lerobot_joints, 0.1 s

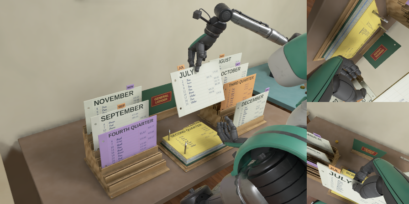R joints 116 49 -81 96 98 -91 71, 501 -142 370, -27 38 -89, 91 -20 -36, 0, tips 14 40 124, 21 53 125, 7 53 124, -10 43 56, -22 42 51. L joints 42 1 -95 101 -48 -80 -105, 378 -201 154, 76 -38 52, -53 9 84, 35, tips 15 -22 125, 21 -71 125, 4 -71 125, -13 -71 122, -27 -74 109. Torso joints 258. Base. Camera -27 659 738, 60 -64 -48, -72 -69 2
{"right_j1.pos": 116.1, "right_j2.pos": 49.2, "right_j3.pos": -81.2, "right_j4.pos": 95.8, "right_j5.pos": 97.9, "right_j6.pos": -91.3, "right_j7.pos": 70.7, "right_grip.pos": 0, "right_thumb_x.pos": 14.1, "right_thumb_y.pos": 39.9, "right_thumb_z.pos": 124.2, "right_index_x.pos": 20.7, "right_index_y.pos": 53.1, "right_index_z.pos": 124.8, "right_middle_x.pos": 6.8, "right_middle_y.pos": 52.7, "right_middle_z.pos": 124.1, "right_ring_x.pos": -9.8, "right_ring_y.pos": 42.8, "right_ring_z.pos": 56.1, "right_little_x.pos": -21.9, "right_little_y.pos": 42.0, "right_little_z.pos": 50.8, "left_j1.pos": 42.0, "left_j2.pos": 0.7, "left_j3.pos": -95.2, "left_j4.pos": 101.2, "left_j5.pos": -48.1, "left_j6.pos": -79.9, "left_j7.pos": -104.5, "left_grip.pos": 36, "left_thumb_x.pos": 14.7, "left_thumb_y.pos": -21.9, "left_thumb_z.pos": 124.7, "left_index_x.pos": 20.5, "left_index_y.pos": -71.4, "left_index_z.pos": 124.9, "left_middle_x.pos": 3.7, "left_middle_y.pos": -71.5, "left_middle_z.pos": 125.0, "left_ring_x.pos": -12.6, "left_ring_y.pos": -71.3, "left_ring_z.pos": 121.9, "left_little_x.pos": -27.4, "left_little_y.pos": -73.8, "left_little_z.pos": 109.3, "t1.pos": 257.5, "forward.pos": 0.0, "left.pos": 0.0, "turn_left.pos": 0.0}

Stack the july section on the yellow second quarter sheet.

{"right_j1.pos": 114.3, "right_j2.pos": 47.1, "right_j3.pos": -81.4, "right_j4.pos": 88.3, "right_j5.pos": 102.3, "right_j6.pos": -95.3, "right_j7.pos": 67.0, "right_grip.pos": 0, "right_thumb_x.pos": 15.1, "right_thumb_y.pos": 69.7, "right_thumb_z.pos": 109.9, "right_index_x.pos": 19.7, "right_index_y.pos": 38.4, "right_index_z.pos": 118.1, "right_middle_x.pos": 5.3, "right_middle_y.pos": 40.0, "right_middle_z.pos": 117.1, "right_ring_x.pos": -10.0, "right_ring_y.pos": 42.6, "right_ring_z.pos": 56.0, "right_little_x.pos": -21.4, "right_little_y.pos": 41.6, "right_little_z.pos": 51.1, "left_j1.pos": 44.3, "left_j2.pos": 3.8, "left_j3.pos": -97.7, "left_j4.pos": 100.2, "left_j5.pos": -57.1, "left_j6.pos": -79.3, "left_j7.pos": -99.2, "left_grip.pos": 35, "left_thumb_x.pos": 14.9, "left_thumb_y.pos": -22.3, "left_thumb_z.pos": 124.3, "left_index_x.pos": 20.5, "left_index_y.pos": -71.5, "left_index_z.pos": 124.9, "left_middle_x.pos": 4.2, "left_middle_y.pos": -71.1, "left_middle_z.pos": 124.9, "left_ring_x.pos": -12.7, "left_ring_y.pos": -71.4, "left_ring_z.pos": 122.0, "left_little_x.pos": -27.6, "left_little_y.pos": -73.5, "left_little_z.pos": 109.5, "t1.pos": 257.6, "forward.pos": 0.0, "left.pos": 0.1, "turn_left.pos": 0.0}
